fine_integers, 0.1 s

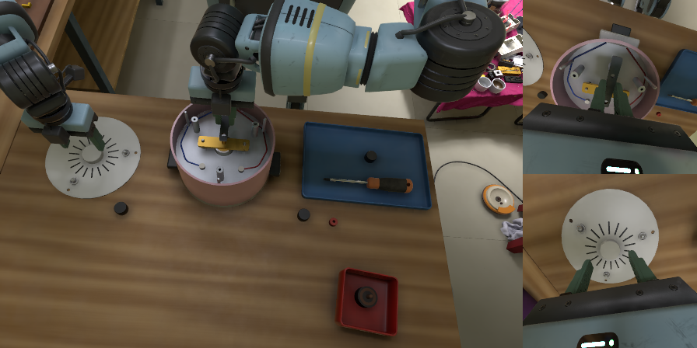R 393 -392 64, 0 0 -100, -1 100 0, 64. L 349 -89 149, 0 0 -100, -2 100 0, 15. Base. Camera 718 -32 730, -40 4 -92, -7 100 7
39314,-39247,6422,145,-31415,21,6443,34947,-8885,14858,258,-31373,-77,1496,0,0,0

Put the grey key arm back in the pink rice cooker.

39299,-39205,6469,99,-31435,-18,6443,34848,-8982,14058,247,-31369,-31,975,-2,-23,0
